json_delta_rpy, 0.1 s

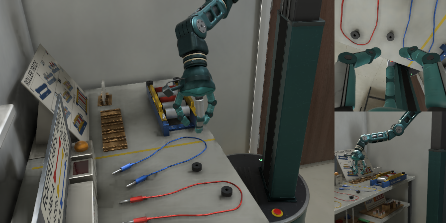R 270 503 162, 0 1 -100, 16 -99 -1, 40, tips 0 -29 153, 24 14 152, -25 14 152. Base. Camera 277 1278 603, 8 -88 -46, -100 -7 -5

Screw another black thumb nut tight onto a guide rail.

{"arm": {"position": {"x": 0.1, "y": -0.3, "z": -11.2}, "grip": 0.28}}
